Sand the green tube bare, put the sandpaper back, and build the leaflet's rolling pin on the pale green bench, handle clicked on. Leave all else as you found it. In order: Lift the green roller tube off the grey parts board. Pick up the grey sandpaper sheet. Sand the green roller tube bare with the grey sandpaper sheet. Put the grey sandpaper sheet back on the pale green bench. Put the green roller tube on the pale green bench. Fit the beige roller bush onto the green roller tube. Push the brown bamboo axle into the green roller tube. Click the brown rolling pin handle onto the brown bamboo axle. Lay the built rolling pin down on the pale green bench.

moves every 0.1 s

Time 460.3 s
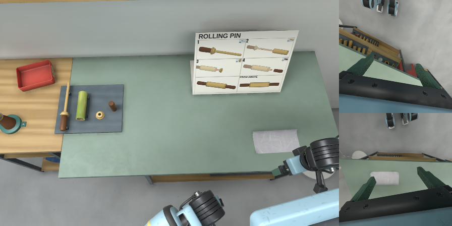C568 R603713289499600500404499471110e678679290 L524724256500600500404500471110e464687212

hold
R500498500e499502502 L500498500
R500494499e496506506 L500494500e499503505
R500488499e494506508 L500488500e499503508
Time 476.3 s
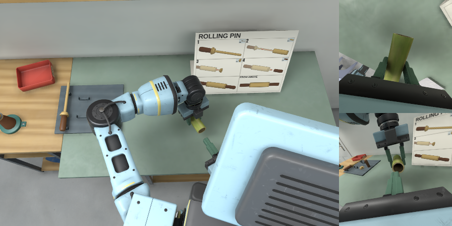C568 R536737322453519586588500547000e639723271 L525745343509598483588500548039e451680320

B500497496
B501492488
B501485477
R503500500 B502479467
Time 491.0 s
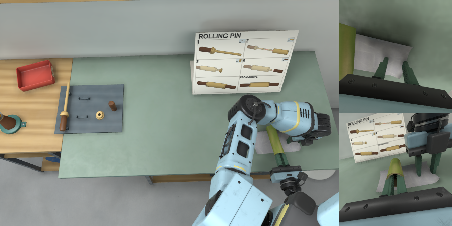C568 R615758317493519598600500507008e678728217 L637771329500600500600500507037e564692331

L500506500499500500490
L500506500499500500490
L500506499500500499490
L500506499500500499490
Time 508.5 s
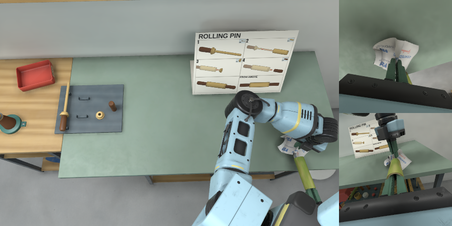C568 R640756282493519598600500508008e698724178 L635758321500600500585500447004e561689333

L485466504496490501500
L479472506496487502500
L476475507495484502500e475486508
L475477507495483502500
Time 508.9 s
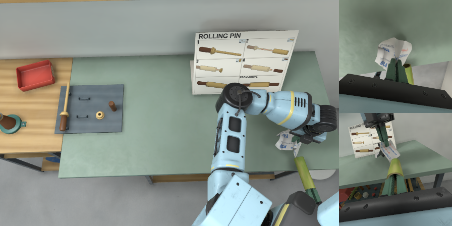C568 R639757282493519598600500508008e698724178 L625746323499600493594498466004e552683336

L475478507495483502500
L474477507494483502500
L475477507494484501500
L475478507495484501500
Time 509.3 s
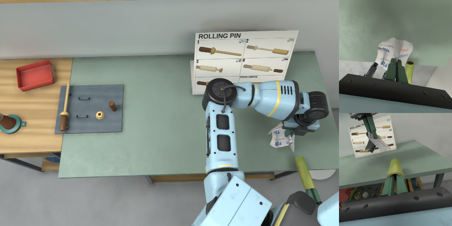C568 R639757282493519598600500508008e698724178 L614736326501599485600498491004e540679338

L477480507495484502500
L483484505496488502500
L489489503498492501500
L495495502
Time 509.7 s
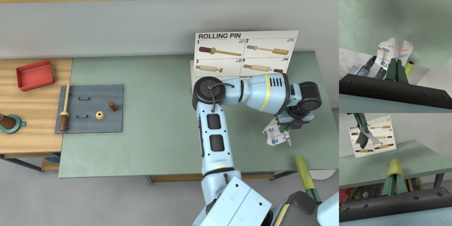C568 R639757282493519598600500508008e698724178 L608729328502598482600500507004e531676338

L498499501
hold
L500501500499500500500
hold
hold
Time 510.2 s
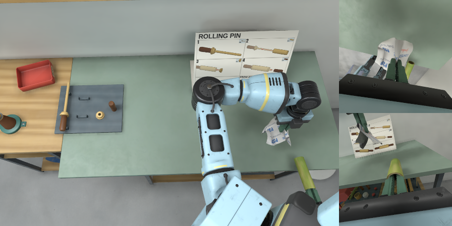C568 R639757282493519598600500508008e698724178 L607730328502598481600500508004e530676338

hold
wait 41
R497500501500499498500
R493500503501499494500
R489500505501498489500
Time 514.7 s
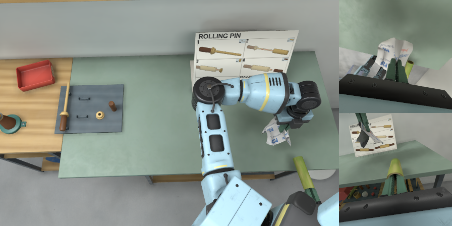C568 R638757282492519598600496509008e697725179 L608730328502598481600500507004e530676338

R486500506501497485500
R483500507502496483500
R483500507502497482500
R483500507501497482500
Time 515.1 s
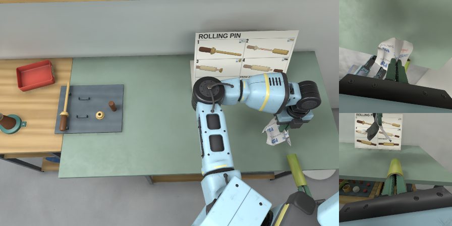C568 R631757285493519598595471513007e695727187 L608730328502598481600500507004e530676338

R483500507501496482500
R483500507502496482500
R482500507502497482500e492501522
R482501507501497482500
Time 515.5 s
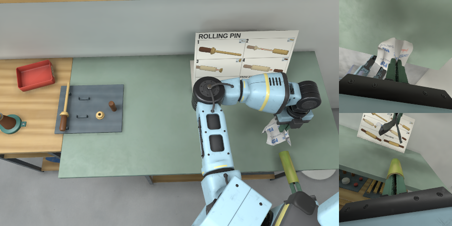C568 R624757288493519598583447517007e691728195 L608730328502598481600500507004e530676338

R483500507501496482500
R483500507501496482500
R484500508502497482500
R485501510502497483500
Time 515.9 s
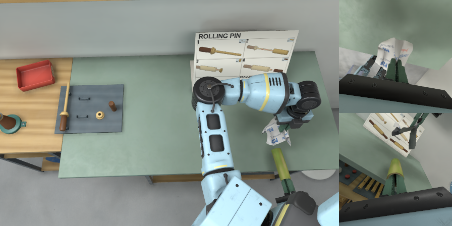C568 R616757291493519598564426519007e687728204 L608730328502598481600500507004e530676338

R487501514501496483500
R491501519501496482500
R495501524501497482500
R497501527501497482500
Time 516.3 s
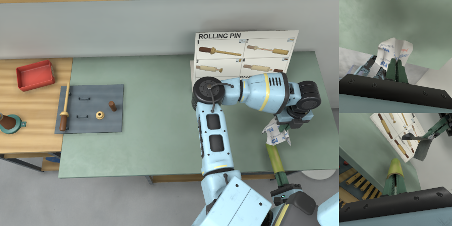C568 R612758299493519598542411521007e683726214 L608730328502598481600500507004e530676338

R498500528502496483500 L500502499
R499495524501497485500 L500511496
R499489519501498487500 L501522493
R499486512500498492500 L501530491e502510499
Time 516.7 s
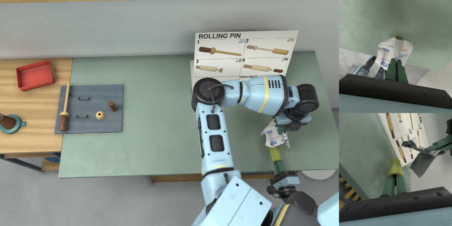C568 R611755310493519598519404520007e681721223 L608734327502598481600500507004e531678338

R500486505500499497500 L500533490
R500490501 L501531491
R500497500 L501527491
R500506500 L500522495
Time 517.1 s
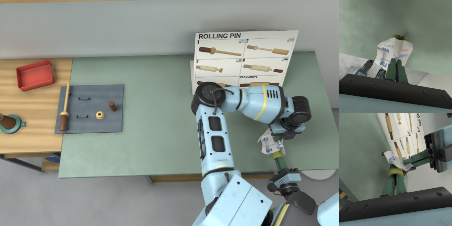C568 R611751311492519598516403520007e681719225 L608748323501598480600500507004e532684337

R500512500 L500518499
R499515500 L500519499
R499517501e494505500 L500521499
R499516500 L500520499
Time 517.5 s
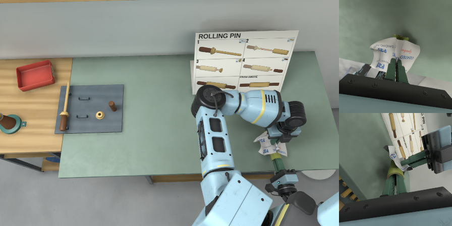C568 R611759311493520598516404521007e679721224 L608756322501598481600500507004e532687336

R499512501 L500517499
R500506501 L500511499
hold
hold
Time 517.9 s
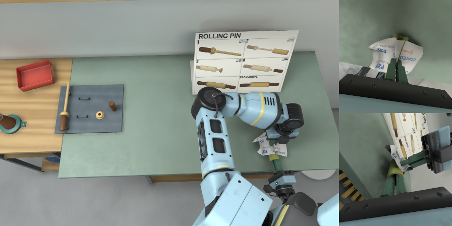C568 R611762311493518598516403519007e678722224 L608759322502598481600499507004e533689336

R499501501
hold
hold
hold
hold
hold
hold
L499506500
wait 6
